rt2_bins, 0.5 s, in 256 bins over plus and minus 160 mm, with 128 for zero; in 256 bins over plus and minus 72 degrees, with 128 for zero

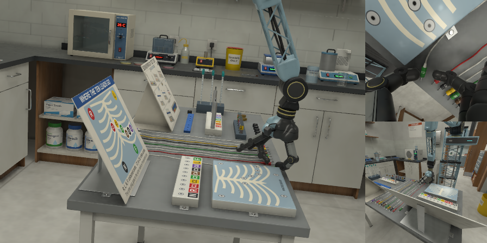R 364 -267 817, 8 -9 -99, 59 -79 12, 25, tips 0 -25 158, 30 125 157, 0 23 160, -30 124 157. Camera 908 1138 1298, -15 -96 -24, -99 13 9

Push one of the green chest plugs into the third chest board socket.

0 128 128 149 128 128 128 214 128 128 128 128 128 128 128 128 128 128 128 128
